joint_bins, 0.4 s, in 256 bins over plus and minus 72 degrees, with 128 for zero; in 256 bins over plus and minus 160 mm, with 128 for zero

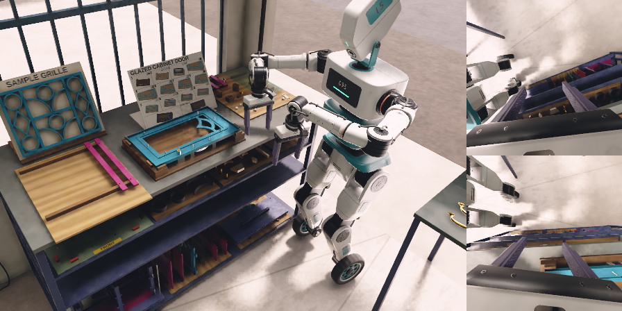R joints 81 36 -69 101 88 -102 -27, 457 -136 128, 0 9 -100, 100 2 0, 95. L joints 96 31 -89 98 98 -89 -24, 457 94 128, 0 -8 -100, 100 -2 0, 95. Torso joints 371. Base. Camera 1263 1109 1123, -38 -69 -61, -89 45 4

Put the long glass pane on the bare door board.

128 128 128 128 128 128 128 190 128 128 128 128 128 128 128 189 128 129 128 107
